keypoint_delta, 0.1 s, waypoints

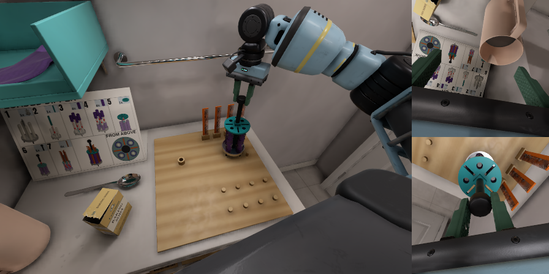R 118 288 460, -1 100 1, -83 -1 56, 30. L -421 199 36, -16 90 40, -93 0 -37, 110. Base. Camera 561, 0 71 70, 100 0 0

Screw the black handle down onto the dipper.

R501504501486500491516500509 L499501501502502499503500499 B500500500
